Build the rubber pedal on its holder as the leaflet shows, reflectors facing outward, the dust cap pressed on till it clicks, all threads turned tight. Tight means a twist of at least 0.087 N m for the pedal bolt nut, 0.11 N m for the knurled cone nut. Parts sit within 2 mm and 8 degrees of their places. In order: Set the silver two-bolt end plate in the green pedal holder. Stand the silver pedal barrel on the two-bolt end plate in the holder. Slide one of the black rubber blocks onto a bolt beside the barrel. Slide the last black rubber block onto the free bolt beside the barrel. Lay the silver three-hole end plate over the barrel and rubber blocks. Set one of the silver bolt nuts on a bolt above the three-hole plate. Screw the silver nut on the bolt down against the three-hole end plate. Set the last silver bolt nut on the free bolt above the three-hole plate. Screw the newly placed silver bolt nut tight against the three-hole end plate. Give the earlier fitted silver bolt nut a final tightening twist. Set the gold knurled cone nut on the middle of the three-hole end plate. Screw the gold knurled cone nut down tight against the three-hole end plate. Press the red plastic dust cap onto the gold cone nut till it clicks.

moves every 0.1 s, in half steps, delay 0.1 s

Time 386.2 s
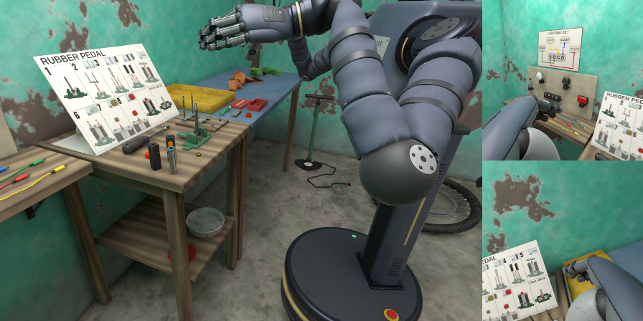C528 R492528522433557452438493578096t515488623i521606624m504606625r487607622l472604602e576560570 L492519405440563549579537548096t515512623i521394624m504394625r487393622l472396602e554550331

hold
B502500494
B508500479
B516499461
R497504505 L495502505 B520499450
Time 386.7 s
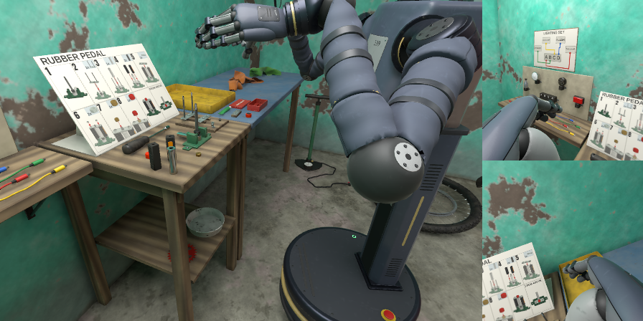C528 R493527527431557455441493580096t515488623i521606624m504606625r487607622l472604602e577560572 L489519409442563552581537545096t515512623i521394624m504394625r487393622l472396602e549550333

B519499451
R501500502 B515499462
B508500480
hold
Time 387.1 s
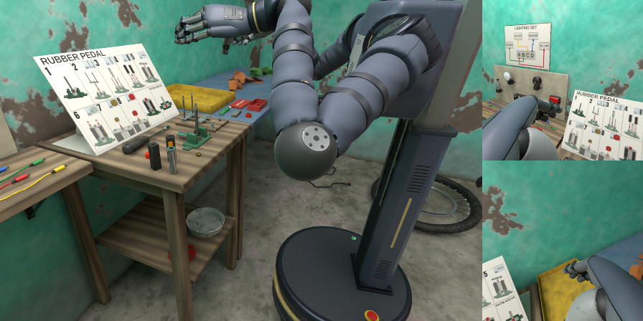C528 R497528545426557464452493588096t515488623i521606624m504606625r487607622l472604602e588560577 L477519429450564559586537534096t515512623i521394624m504394625r487393622l472396602e525550345

R502498493 L502498495
hold
R498500501
R499500503
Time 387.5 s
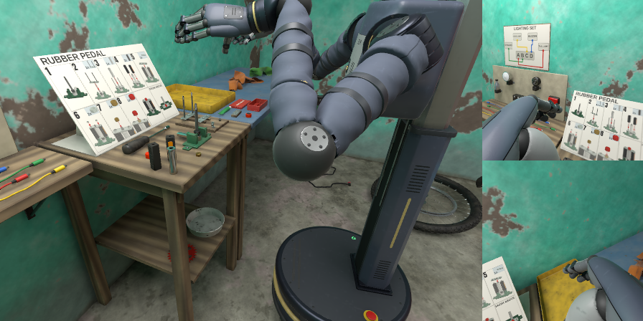C528 R497528544426557464452493588096t515488623i521606624m504606625r487607622l472604602e588560577 L477519428450563559586537534096t515512623i521394624m504394625r487393622l472396602e524550346

hold
L501500497
hold
hold
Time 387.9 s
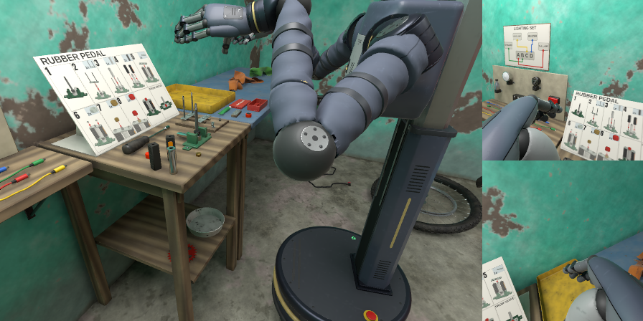C528 R497528544426557464452493588096t515488623i521606624m504606625r487607622l472604602e588560577 L477519428450563559586537534096t515512623i521394624m504394625r487393622l472396602e524550346

L496506517489514500500t500499500i500501500m500502500r500502500l500501501
L492514535477528500500t500496501i500505501m500505500r500505500l500503502
L488520552468540500500t500495501i500506501m500505500r500505500
L487524565461550500500t500493501i500507501m500505500r500505500l500503501
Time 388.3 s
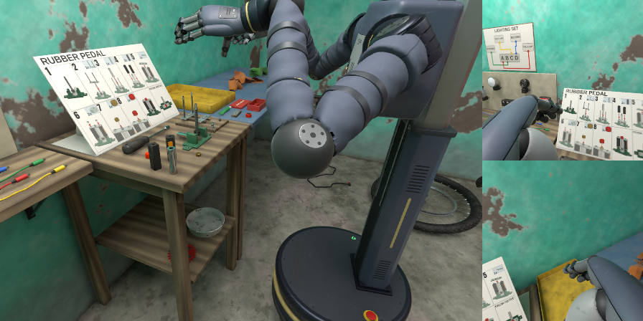C528 R497528544426557464452493588096t515488623i521606624m504606625r487607622l472604602e588560577 L476522433458570557590540517096t515509624i521398625m504397625r488397622l472398603e524549346

L487526572458554501500m500505500r500505500l500503502
L487526572458556501500t500495501i500502500m500501500r500504500l500503502
L487528572458556503500t500488501i500506500m500503500
L488530573460554507500t500497500i500501500m500501500l500501500
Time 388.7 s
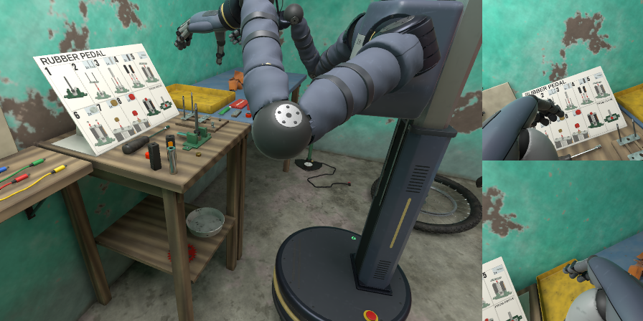C528 R497528544426557464452493588096t515488623i521606624m504606625r487607622l472604602e588560577 L473528448480587545586537466084t515502625i521404626m504402625r488403622l472401605e516544353

L489534577462554513500t500492500i500503500m500504500l501500500
L492536578464556518500t500506499i500497500m500501500l500499500
L493540576466556524500
L493544576468556527500m500499500
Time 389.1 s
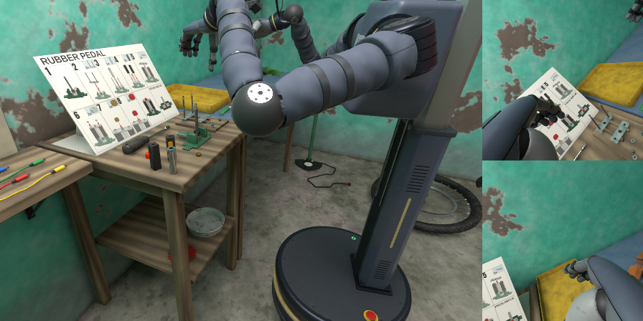C528 R497528544426557464452493588096t515488623i521606624m504606625r487607622l472604602e588560577 L471536464484596525560529425078t515498625i521405626m504404625r488403622l473403606e507540366

L493546576472556532500
L494548573477554535500
L496550568480554538500t500501500
L495550566484554541500
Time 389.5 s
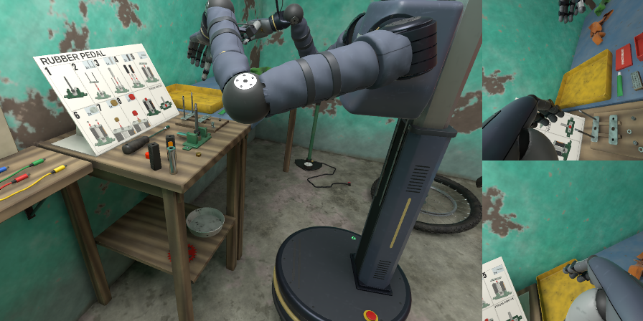C528 R497528544426557464452493588096t515488623i521606624m504606625r487607622l472604602e588560577 L469547480469594514516520403083t515502624i521404626m504404625r488403622l472403606e503539379

L496552566485554540500
L495550564485552538500
L495542553487544533500
L496532540490534525500
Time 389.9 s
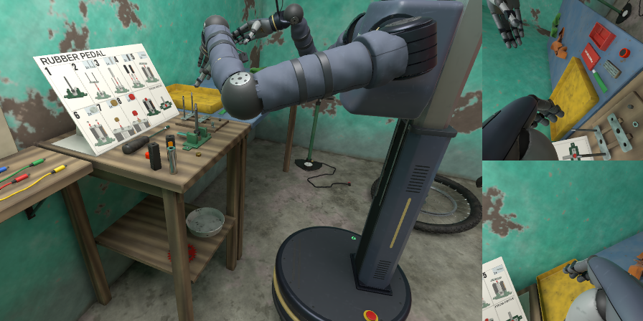C528 R497528544426557464452493588096t515488623i521606624m504606625r487607622l472604602e588560577 L467557495449584519473506404084t515503624i521404626m504404625r488403622l472403606e502541389

L499516520495520515500
L500504504
hold
hold
